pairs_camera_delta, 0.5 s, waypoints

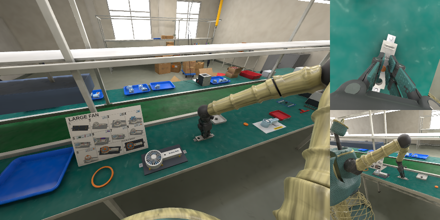R 300 181 818, 25 74 63, 31 55 -77, 13. Head -10 36. Camera 659, 0 -81 -58

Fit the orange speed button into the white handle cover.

position x=-1 y=-16 z=-12 rotation rx=+0.1 ry=+0.0 rz=-0.1 grip=-5 | head pan=+0.1 tilt=+0.0
